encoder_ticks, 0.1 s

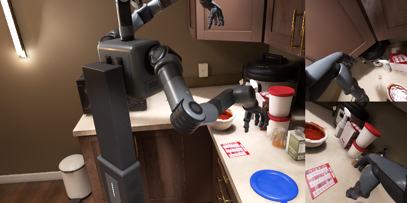R joints -45 51 16 131 38 -51 28, 359 -458 1085, -2 3 -100, 98 -20 -3, 69, tips 17 3 124, 27 88 125, 6 90 125, -16 90 121. L joints 116 28 -67 60 -102 92 -124, 579 -116 1515, 0 0 -100, -100 0 0, 96, tips 17 13 122, 29 -106 123, 6 -107 125, -18 -107 121. Torso joints 899. Camera -639 -883 1675, 62 68 -38, 71 -70 -10
1537,2628,2229,3540,2475,1465,2362,69,17,3,124,27,88,125,6,90,125,-16,90,121,3363,2367,1290,2725,888,3089,633,96,17,13,122,29,-106,123,6,-107,125,-18,-107,121,899

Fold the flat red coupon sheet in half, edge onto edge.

1592,2544,2111,3532,2289,1422,2486,47,17,17,124,26,77,125,6,78,125,-15,78,121,3363,2367,1291,2726,888,3089,633,96,17,13,122,29,-106,123,6,-107,125,-18,-107,121,899
